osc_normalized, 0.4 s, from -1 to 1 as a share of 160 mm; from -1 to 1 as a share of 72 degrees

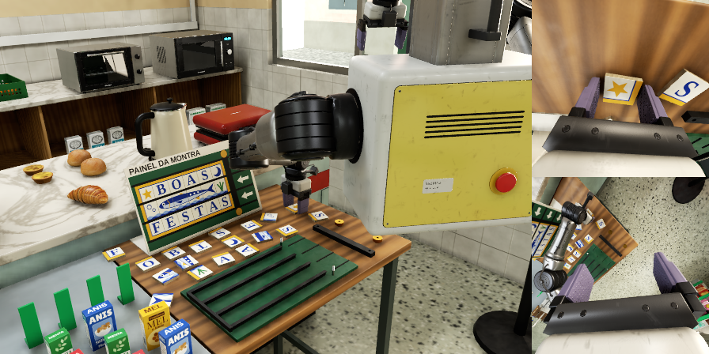R 507 -60 544, 21 0 -98, 0 -100 0, 94. L 629 146 16, 0 0 -100, -86 -51 0, 60. Base. Camera -724 388 697, 92 -10 -39, -12 -99 -2

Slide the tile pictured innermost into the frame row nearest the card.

[0.000, 0.000, 0.000, 0.000, 0.000, 0.000, -1.00, -0.002, 0.000, -0.007, 0.000, 0.004, -0.003, 0.15, 0.000, 0.000, 0.000]
